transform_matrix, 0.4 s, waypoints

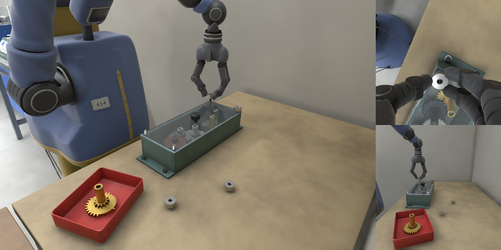R 476 206 938, 0 -1 -100, 92 40 0, 17, tips 0 -21 176, 15 18 178, -15 18 178. Base. Camera 1000 -501 1283, -58 65 -48, 74 67 0
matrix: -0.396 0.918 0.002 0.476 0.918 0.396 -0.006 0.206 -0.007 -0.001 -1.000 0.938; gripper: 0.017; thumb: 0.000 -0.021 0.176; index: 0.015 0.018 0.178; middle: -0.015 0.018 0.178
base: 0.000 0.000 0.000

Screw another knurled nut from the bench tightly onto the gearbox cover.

matrix: -0.394 0.919 0.001 0.477 0.919 0.394 -0.007 0.205 -0.007 -0.002 -1.000 0.934; gripper: 0.002; thumb: 0.000 -0.010 0.172; index: 0.015 0.010 0.175; middle: -0.015 0.010 0.175
